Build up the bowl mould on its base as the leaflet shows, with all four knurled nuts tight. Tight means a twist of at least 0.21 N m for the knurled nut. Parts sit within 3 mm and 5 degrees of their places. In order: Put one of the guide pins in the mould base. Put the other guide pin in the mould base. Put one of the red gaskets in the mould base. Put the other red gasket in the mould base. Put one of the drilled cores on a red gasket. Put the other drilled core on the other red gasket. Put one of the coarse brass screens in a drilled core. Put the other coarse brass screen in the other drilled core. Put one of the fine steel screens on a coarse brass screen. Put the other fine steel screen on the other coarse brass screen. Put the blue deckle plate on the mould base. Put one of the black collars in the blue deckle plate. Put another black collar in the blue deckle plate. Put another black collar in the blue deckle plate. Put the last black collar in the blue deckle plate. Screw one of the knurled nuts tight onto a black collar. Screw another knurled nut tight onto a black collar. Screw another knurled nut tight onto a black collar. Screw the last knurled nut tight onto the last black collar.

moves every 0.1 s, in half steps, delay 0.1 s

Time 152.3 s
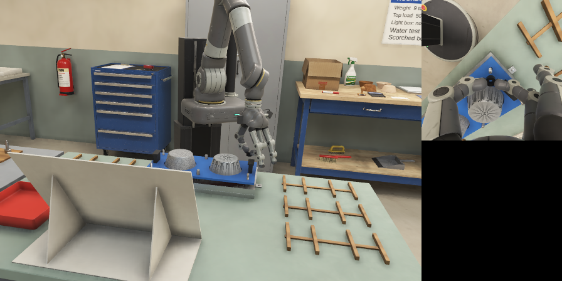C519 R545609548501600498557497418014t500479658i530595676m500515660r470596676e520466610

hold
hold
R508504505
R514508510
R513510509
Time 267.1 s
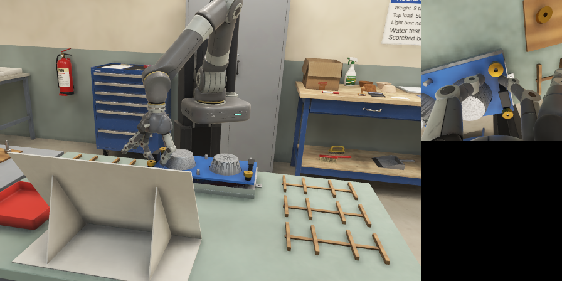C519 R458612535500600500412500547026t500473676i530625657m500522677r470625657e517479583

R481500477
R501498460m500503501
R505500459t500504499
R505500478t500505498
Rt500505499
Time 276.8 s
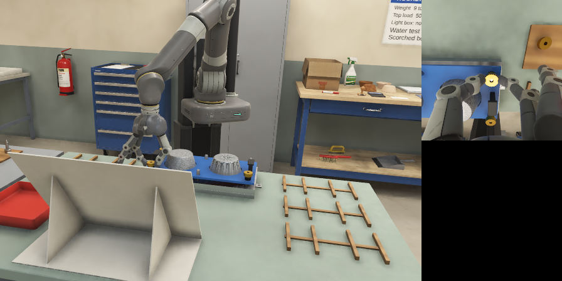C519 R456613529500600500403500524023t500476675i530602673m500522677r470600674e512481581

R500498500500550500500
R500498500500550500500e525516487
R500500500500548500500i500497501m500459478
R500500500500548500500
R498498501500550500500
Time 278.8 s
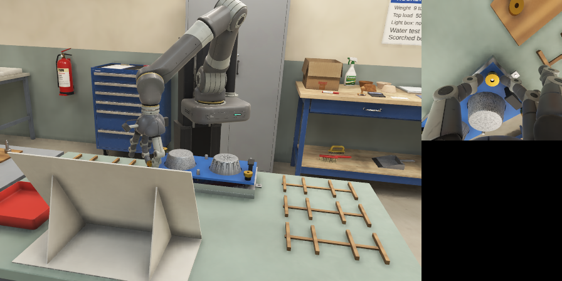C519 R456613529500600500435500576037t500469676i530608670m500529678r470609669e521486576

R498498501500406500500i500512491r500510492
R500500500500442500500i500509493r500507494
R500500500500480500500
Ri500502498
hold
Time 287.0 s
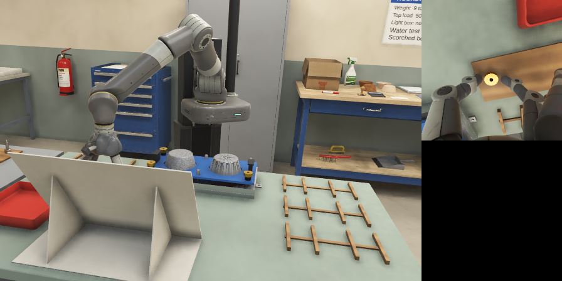C519 R419627517497600501410497543038t500468676i530625657m500529678r470625657e491505561

Rt500504500m500495500
Rt500504500m500495500
Rt500504500m500495500
Rt500501500m500500499
Rt500502499i500499501m500496498r500498501
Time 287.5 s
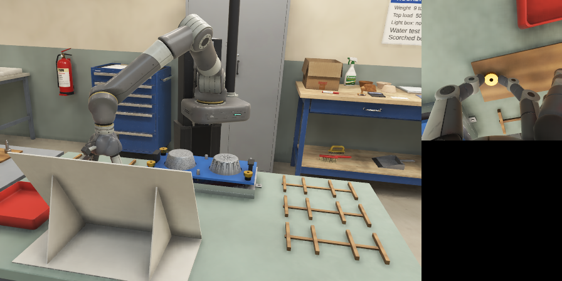C519 R419627517497600501410497543027t500473676i530625657m500523678r470625657e491505561

Rt500505499i500494505m500491497r500494505
Rt500507498i500493506m500488496r500493506
Ri500492506r500492506
Rt500507498i500492506r500492506
R500498500i500492506m500490497r500492506
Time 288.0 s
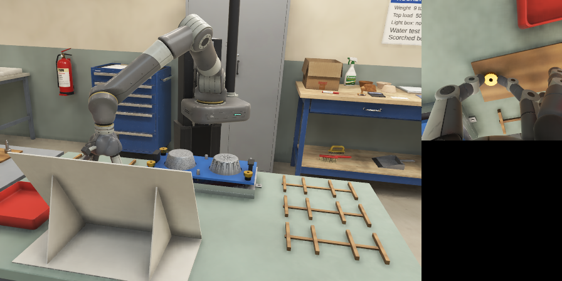C519 R419627517497600501410497543025t500473676i530616664m500521677r470616664e491505561

R500488500i500492505r500492505
R503472501501498502500i500492505r500492505
R508446502501494502500i500492505r500492505
R517426504500488500500t500507498i500492505r500492505
R534414509500472500500i500492504r500492504
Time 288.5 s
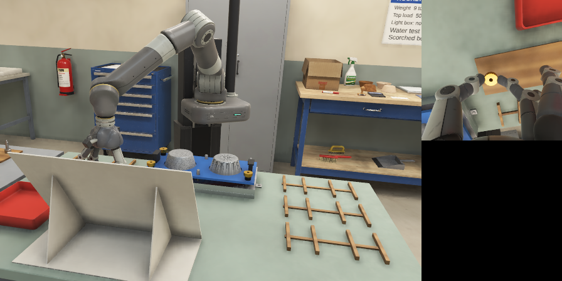C519 R420619517496600501408496540025t500473676i530604672m500521677r470604672e493501563

R553416514500456500500
R572428517500442500500i500496502r500495502
R583444519502432499500i500496501r500497502
R585466520502428499500
R585484520502428499500
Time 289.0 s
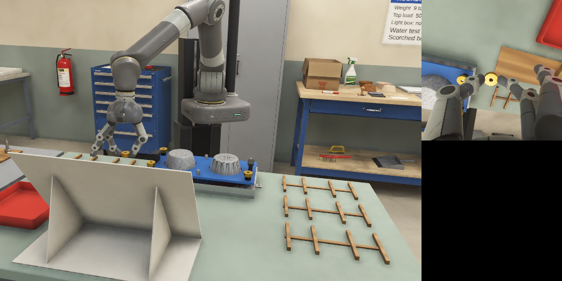C519 R435601521496600499400496498025t500474676i530596676m500521677r470596676e501482579

R586494521503428501500
R586498521503428501500
R586500521502430499500
R585500520502430499500
R585500520502430499500
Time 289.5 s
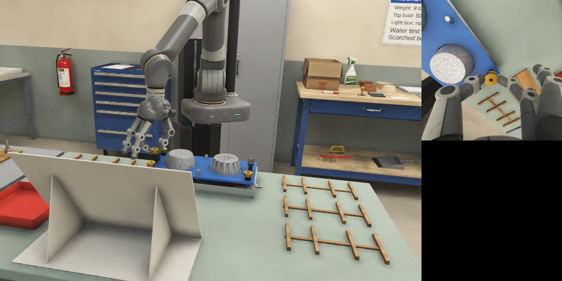C519 R462599527497600497429495429025t500474676i530594676m500521677r470595677e506471595

R585500520502430499500
R585500520502430499500
R584498521502430499500
R585498520502430499500
R585500520502430499500
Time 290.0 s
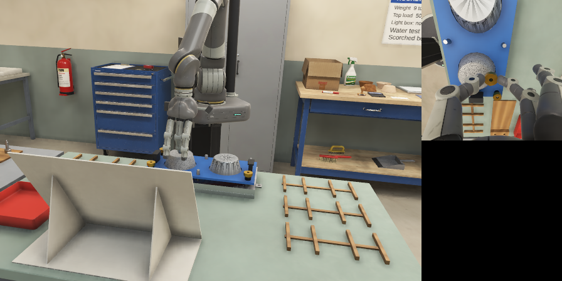C519 R483599532499600496484496401025t500474676i530594676m500521677r470595677e508466606

R585500520500430500500
R585500520499430498500
R585500520502430499500
R584500521502430499500
R585500520502430499500
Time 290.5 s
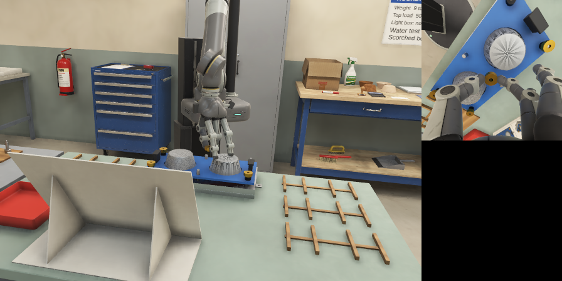C519 R509599538501600497556497417025t500474675i530594676m500521677r470595677e511464613

R585500520500430500500
R585498520500430500500
R585500520502430499500
R583504519502434499500
R577510518501436497500
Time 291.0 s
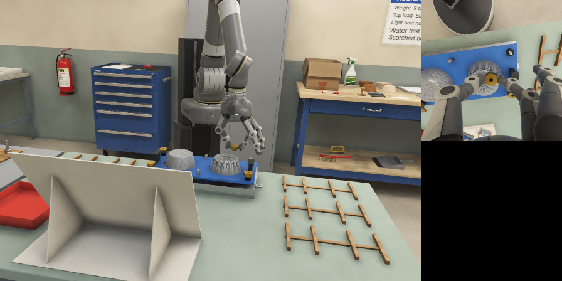C519 R533599543502600499596497471024t500474676i530594676m500521677r470595677e514463615

R565522514499446498500
R550534511500458500500
R533532508502474499500
R517520504501486497500
R506508501
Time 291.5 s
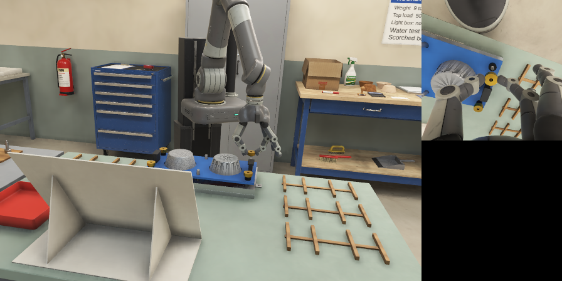C519 R547605546503600501600497510024t500474675i530594676m500521677r470595677e518465610

hold
R500500500
hold
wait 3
R500500500
hold
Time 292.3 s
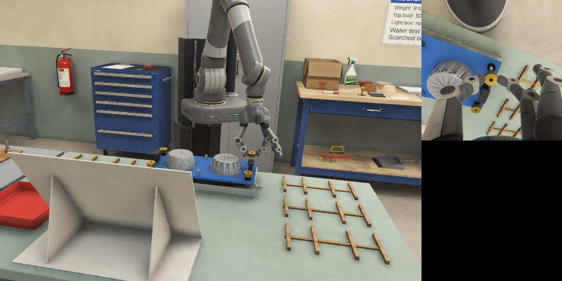C519 R547607547504600500599496512024t500474675i530594676m500521677r470595677e518465609

hold
R499504510
R498508520
R498508515
R500506507
R498508501
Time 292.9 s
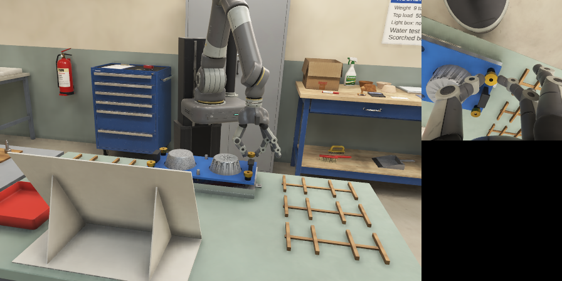C519 R547608549504600500599496512024t500474675i530594676m500521677r470595677e518465610

R500508500499500503500
R500508500499500506500
R502508499499500506500
R502508499
R500508500499504503500
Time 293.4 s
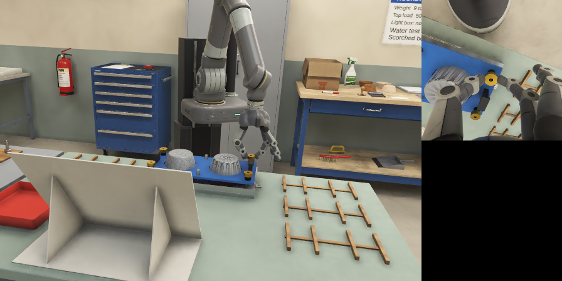C519 R547611550501600500599499512024t500474675i530594676m500521677r470595677e520466608

R498504501501532502500
R500502500500564500500
R500502500500578500500
R498502501500574500500t500508498m500491498
R498502501500546500500
